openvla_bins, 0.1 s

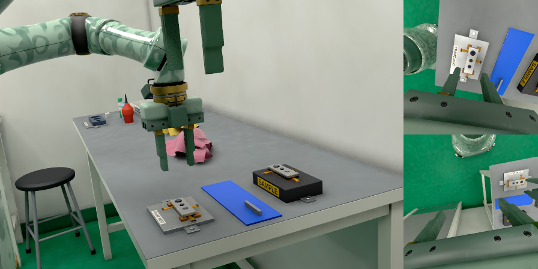R -12 -91 514, 10 97 23, -42 -17 89, 110. L -48 52 799, 9 97 24, 93 -17 34, 42. Camera 344, -10 -97 -23

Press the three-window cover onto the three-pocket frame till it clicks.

done
